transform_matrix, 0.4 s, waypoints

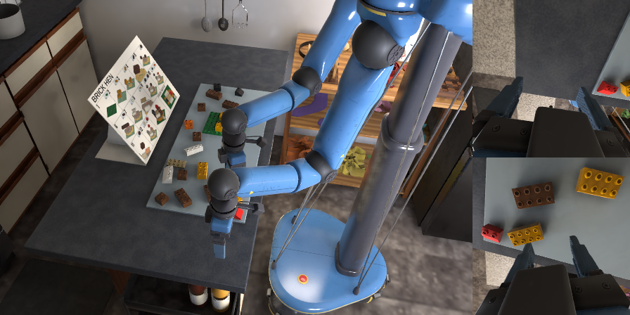R 404 213 977, 0 -1 -100, 51 -86 1, 62. L 380 470 998, 0 0 -100, 0 -100 0, 94. Base. Camera 251 1058 1910, 12 -70 -71, -98 -19 2
right matrix: 0.861 0.509 0.001 0.404 0.509 -0.861 -0.007 0.213 -0.003 0.007 -1.000 0.977; gripper: 0.062
left matrix: 1.000 0.000 0.001 0.380 0.000 -1.000 0.000 0.470 0.001 0.000 -1.000 0.998; gripper: 0.094
base: 0.000 0.000 0.000

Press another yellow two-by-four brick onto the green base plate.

right matrix: 0.817 0.576 -0.001 0.392 0.576 -0.817 -0.006 0.261 -0.004 0.004 -1.000 0.965
left matrix: 1.000 0.000 0.001 0.380 0.000 -1.000 0.000 0.469 0.001 0.000 -1.000 0.998
